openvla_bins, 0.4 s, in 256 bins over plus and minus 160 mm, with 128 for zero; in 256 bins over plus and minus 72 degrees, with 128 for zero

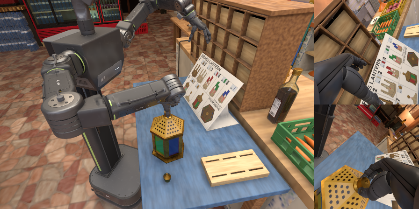R 42 33 708, 7 79 60, -1 -60 80, 19, tips 13 23 104, 20 55 105, 5 55 105, -8 36 47, -18 35 43. L 222 -342 928, 6 80 60, -92 -20 35, 81, tips 13 10 103, 18 -89 104, 3 -90 105, -11 -90 102, -24 -88 86. Base. Camera 683, -6 -80 -60

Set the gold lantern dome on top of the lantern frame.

128 130 130 128 128 128 12 127 128 128 128 128 128 128 128 128 128 128 128 128 128 128 128 128 128 128 128 128 255 128 128 128 128 128 128 128 128 128 128 128 128 128 128 128 128 128 128
